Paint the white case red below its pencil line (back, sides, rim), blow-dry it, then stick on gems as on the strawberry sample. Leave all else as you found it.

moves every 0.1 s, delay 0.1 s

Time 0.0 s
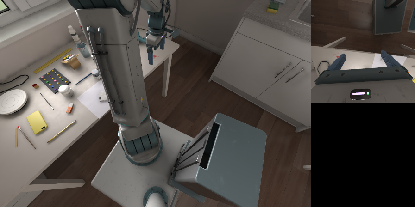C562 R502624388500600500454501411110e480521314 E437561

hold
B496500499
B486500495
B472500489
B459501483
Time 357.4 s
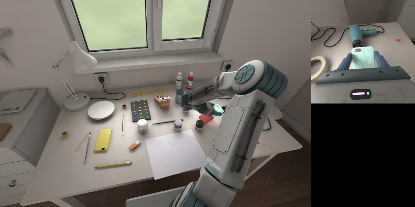C543 R591645397584548524527500404069e569552329 E489542

R498500505500495500500
R498500505500494500500
R498500505500494500500
R498500505500495500500
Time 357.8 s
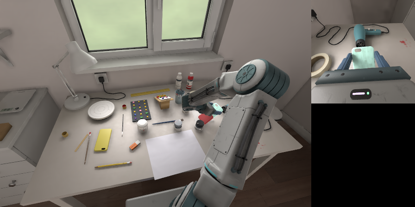C543 R591645399582548531535500406069e569551328 E489542

R497500505500495500500
R498500505500494500500
R498500505500494500500
R498500505500494500500
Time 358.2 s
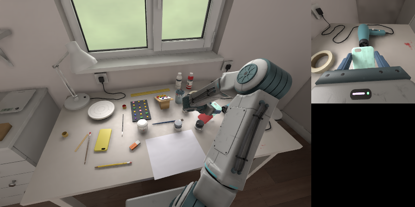C543 R590645401579548537542500409069e569550327 E489542

R497499504500495500500
R497499504500495500500
R498500505500495500500
R498500505500494500500e505500496
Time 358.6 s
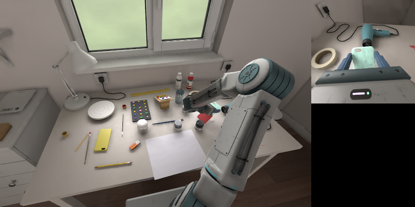C543 R589645403576548544550500413069e569550326 E489542

R498500505500494500500
R498500504500495500500
R497500504500495500500
R497500504500495500500
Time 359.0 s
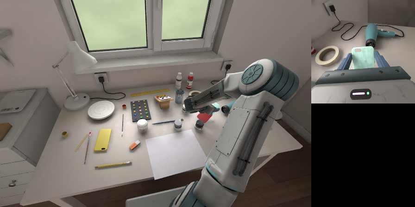C543 R588645405573548549556500417069e570550325 E489542

R498500504500495500500
R498500504500495501500
R498500504500495501500
R497499504500495500500
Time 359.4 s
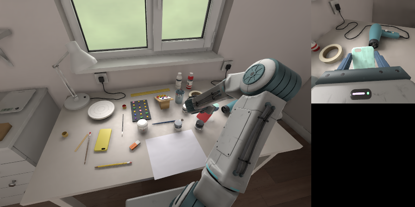C543 R587645406568549555562500422069e571549324 E489542

R497500504500495500500
R498500503500496500500
R498500503500496500500
R497500504500496500500
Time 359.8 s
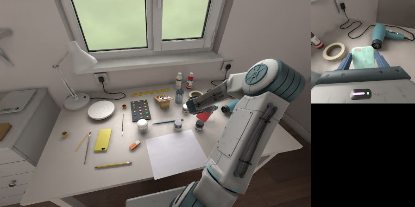C543 R586645408564549559567500426069e571548323 E489542

R498500503500496500500
R498500503500496500500
R498500502500496500500
R498499503500496500500
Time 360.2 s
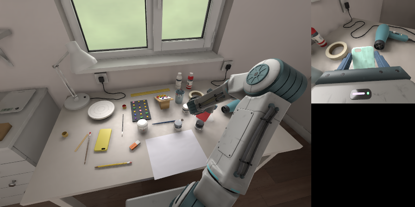C543 R585645409561549563572500430069e572548322 E489542

R498499503500497500500
R498500503500497500500
R498500502501497500500
R499500502500497500500
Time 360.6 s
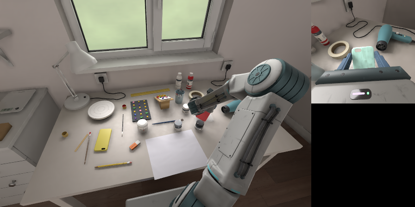C543 R584645411558549565575500434069e573548321 E489542

R499500502500497500500
R499500502500498500500
R498500501500498500500
R498499501500498500500
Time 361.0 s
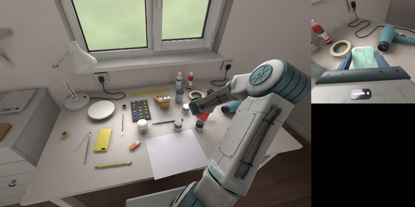C543 R583645411556549568577500436069e573548321 E489542

R499499501
R500500501500499500500
R499500501500498500500
R499500501
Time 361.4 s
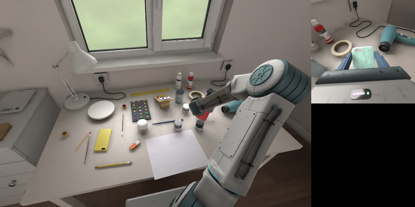C543 R583645412554549569579500438069e573548321 E489542

hold
hold
R500500500500499500500
hold
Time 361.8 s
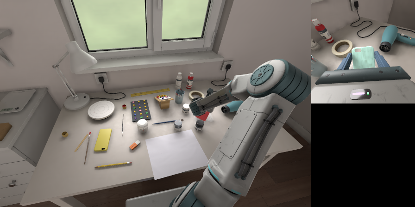C543 R583645412553549569579500439069e573548321 E489542

hold
hold
hold
hold
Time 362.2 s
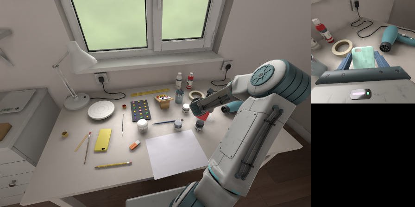C543 R583645412553549570580500440069e574548320 E489542

R500500500500501500500
hold
hold
R501500499500501500500
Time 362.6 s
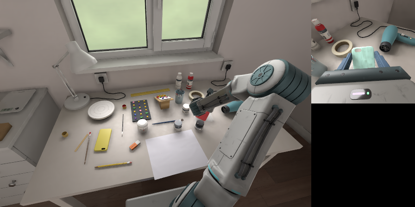C543 R583645412553549569579500439069e573548321 E489542

hold
R501500499500502500500
hold
R501500498500502500500
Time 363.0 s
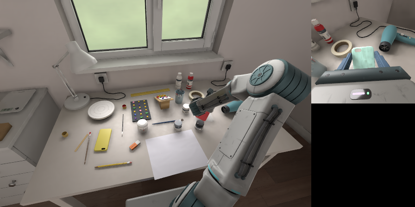C543 R583645412554549568578500438069e573548321 E489542

R502499498500502500500e502501500
R502499498500502500500
R502500498500503500500
R501501498500503500500
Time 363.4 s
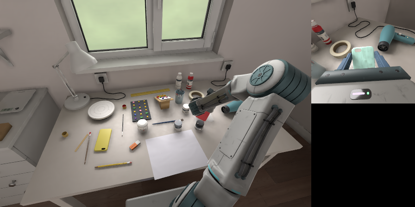C543 R584645411556549567576500436069e573548321 E489542

R501500498500503500500
R502500497500503500500
R502500497500503500500
R501500498500503500500
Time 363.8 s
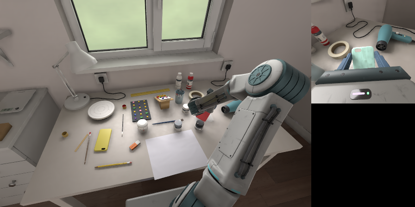C543 R584645410559548564574500432069e573548322 E489542

R502500498500504500500
R502500497500504500500
R502500496500504500500
R502500496500504500500
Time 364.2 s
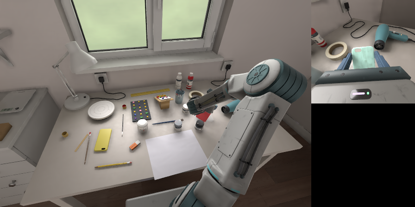C543 R585645409563548561570500428069e572549323 E489542

R502500497500504500500
R503500497500504500500
R503500496500505500500
R502500496500505500500
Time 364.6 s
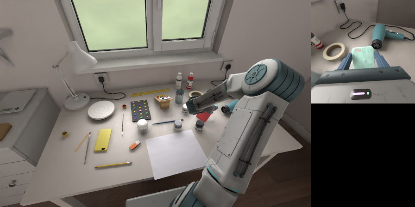C543 R586645408566548558566500425069e571549323 E489542

R502500496500505500500
R502499496500505500500
R503500496500505500500
R503500496500505500500
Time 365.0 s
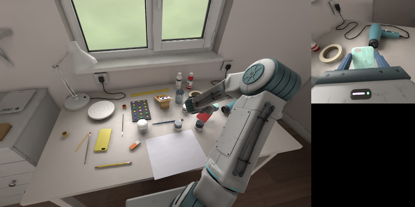C543 R587645406570548552559500420069e570549325 E489542

R503500495500505500500
R502500495500505500500
R502500496500505500500
R502500496500505500500e501503503
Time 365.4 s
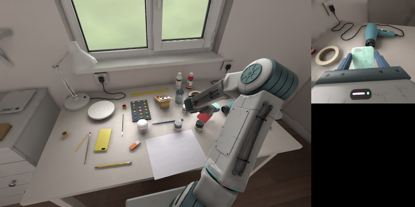C543 R588645404573548548554501416069e570549325 E489542

R502500495500506500500e501503502
R503499495500506500500e500502502
R502499496500505500500
R502499495500505500500
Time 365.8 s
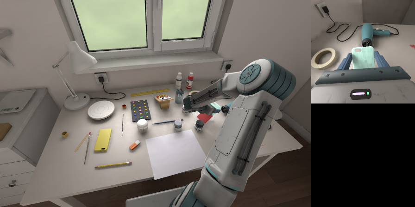C543 R589645402577549542547501412069e570550326 E489542

R502500495500506500500
R503500495499506500500
R503500495499506500500
R502500495500505500500
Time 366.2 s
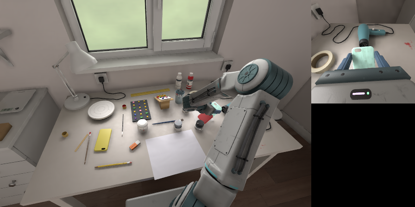C543 R590645400580549535540500408069e569551327 E489542

R501500495500505500500
R502500495500506499500
R502500495500506500500
R502501495500505500500
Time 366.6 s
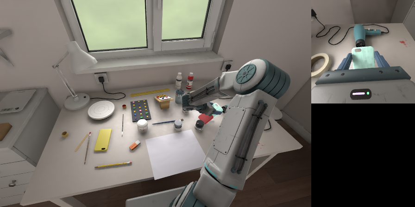C543 R591645398583548528533500405069e568551329 E489542

R502500495500505500500
R501500495500506500500
R501499495500506500500
R501499495500505500500
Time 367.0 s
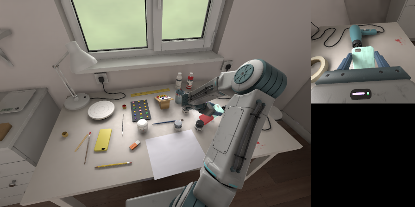C543 R592645396585549522525500403069e568552329 E489542

R502500495500505500500
R502500495500505500500
R501500495500505500500e503504502
R501500496500505500500
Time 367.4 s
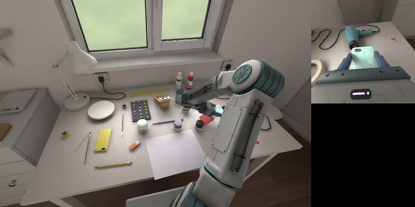C543 R592645394586549515518500402069e567552330 E489542

R502500496500505500500
R501500495500505500500
R501500495500504500500
R501500496500504500500
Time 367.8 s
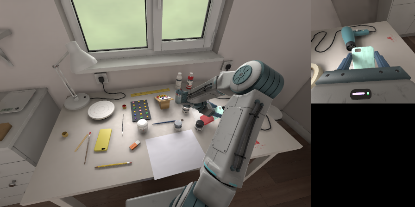C543 R593645392587549509510500401069e568554331 E489542

R501500496500504500500
R501500497500504500500
R501500496500504500500
R501500496500504500500
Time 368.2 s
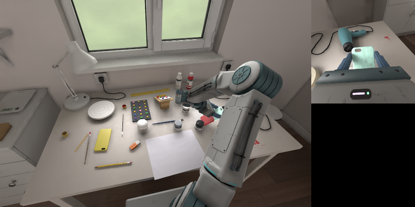C543 R593645390587549504505500400069e568554332 E489542

R500499496500504500500
R500500497500504500500
R500500497500503500500
R501500497500503500500
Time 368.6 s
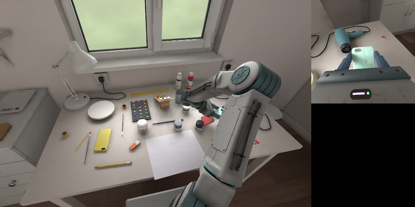C543 R593645389587549499499500400069e568555332 E489542

R501499497500503500500
R501500498500503500500
R500500498500502500500
R500500498500502500500
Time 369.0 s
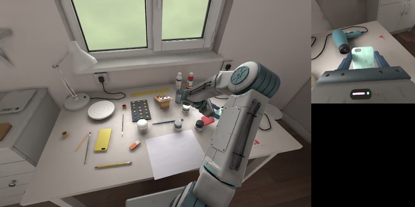C543 R594645388587549495495500400069e568555333 E489542

R500500498500502500500
R500500498500502500500
R500500498500502500500
R500500498500502500500
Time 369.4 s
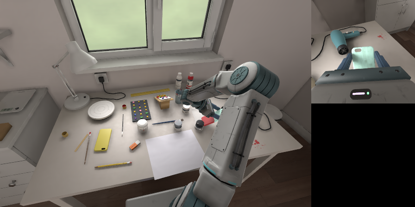C543 R594645387587549493492500400069e568555333 E489542

hold
R500500499500501500500
R500500499500501500500
hold
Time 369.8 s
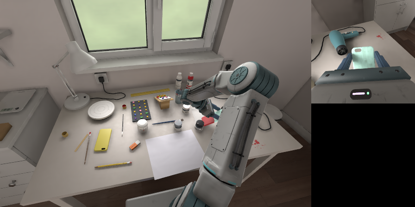C543 R594645386587549491490500401069e568555333 E489542

hold
R500499499
hold
R500500500500501500500
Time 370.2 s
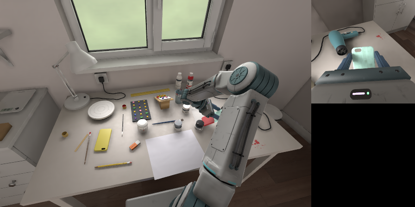C543 R594645386587549491489500401069e568555333 E489542

hold
hold
hold
hold
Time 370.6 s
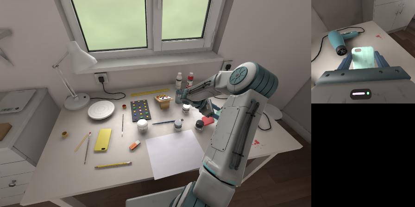C543 R594645386587549490488500401069e568556334 E489542

R500500500500499500500
hold
R500500501500499500500
R500500501500499500500
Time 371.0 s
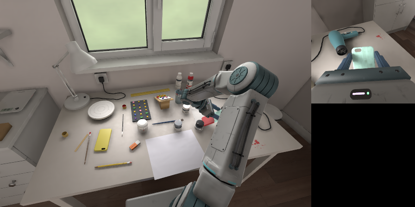C543 R594645386587549491489500401069e568556333 E489542

R500499501
R500499501500498500500
R500500502
R500500502500498500500
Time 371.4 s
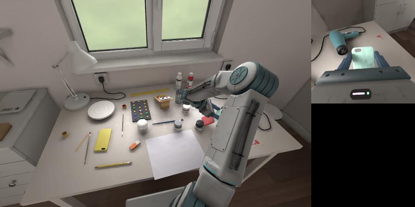C543 R594645387587549492491500400069e568555333 E489542

R500500502500498500500
R500500502500498500500
R499500502500498500500e503501499
R499500503500497500500
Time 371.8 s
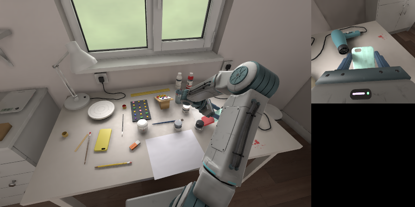C543 R594645387587549495494500400069e567555333 E489542

R500500503500497500500
R500500503500497500500
R499500503500497500500
R499499503500496500500
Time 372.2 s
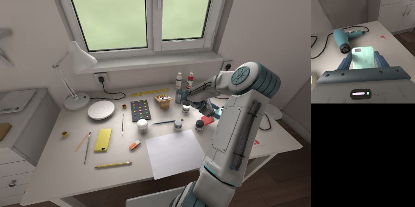C543 R594645389587549499498500400069e568555332 E489542

R499499503500496500500
R500500503500496500500
R499500504500496500500
R499500504500496500500
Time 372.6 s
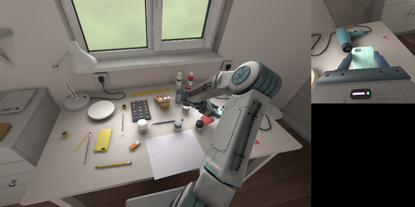C543 R593645390587549503503500400069e568554332 E489542

R499500504500496500500
R499500503500496500500
R499500504500496500500
R499499504500495500500
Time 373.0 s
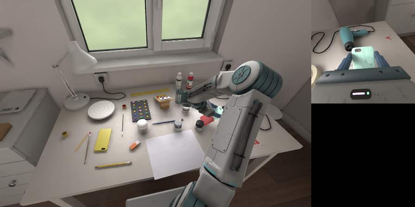C543 R593645392587549508509500400069e568554331 E489542

R499500505500495500500
R499500504500495500500
R499500504500495500500
R499500504501495500500
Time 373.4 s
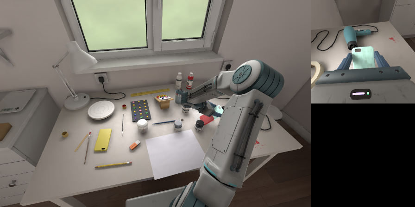C543 R592645393586549514516500401069e568553331 E489542

R498500505501495500500
R498500505500495500500
R498499505500495500500
R498500505500495500500e504499497
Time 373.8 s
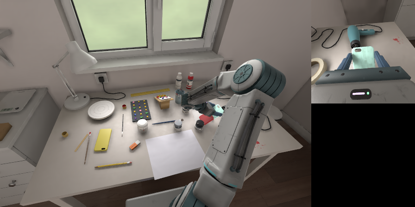C543 R592645395585548520523500403069e568552330 E489542

R498500505500494500500
R499500505500494500500
R499499505500494500500
R498500505500495500500
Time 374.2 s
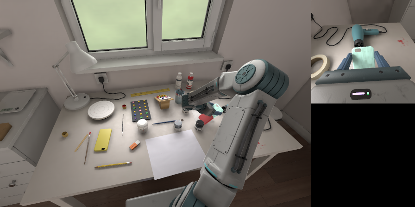C543 R591645398583548527531500405069e569551329 E489542

R498500505500495500500
R498500505500494500500
R498500505500494500500
R498500505500495500500
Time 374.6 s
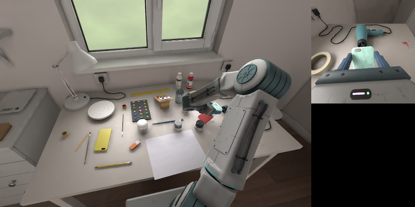C543 R590645400581548534539500408069e569551328 E489542

R497500505500495500500
R498500504500494500500
R498500504500494500500
R498500505500494500500
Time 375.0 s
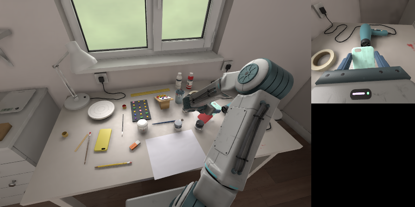C543 R589645402577548541547500412069e569550326 E489542

R497499505500495500500
R497499505500495500500
R497500505500495500500
R498500504500494500500
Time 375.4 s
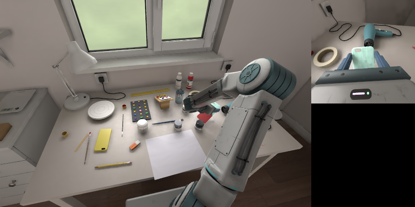C543 R588645404574548547553500415069e569549326 E489542

R498500504500495500500
R498500504500495500500e505500497
R497501505500495500500
R497500504500495500500
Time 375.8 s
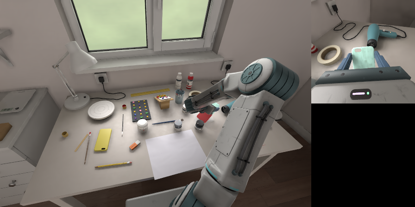C543 R587645406571548551559500419069e570549325 E489542

R497499504500495500500
R498499504500495500500
R498500503500495500500
R498500503500496500500
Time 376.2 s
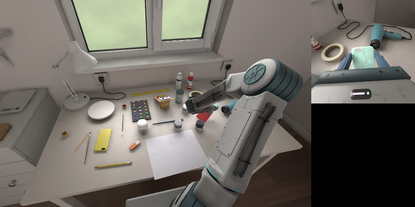C543 R586645407567548556565500424069e571549324 E489542

R498500503500496500500
R498500504500496500500
R498500503500496500500
R498500503500496500500
